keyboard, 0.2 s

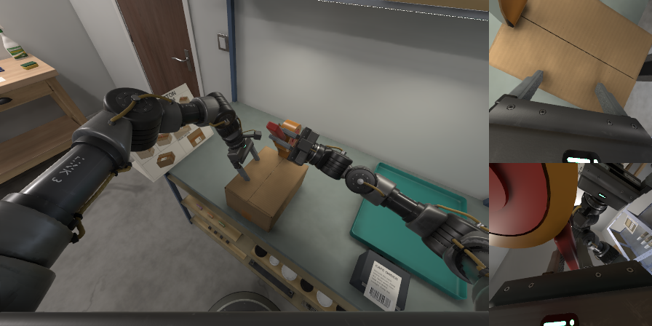R 97 389 461, -87 -24 43, -48 60 -64, 22. L 29 573 469, 44 88 -18, -38 0 -93, 100. Base. Head 0 49. Camera 1573, 0 76 65, 100 0 0

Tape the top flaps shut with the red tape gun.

R> a19 f6 s24 i2 l2 x22 L> f1 x1
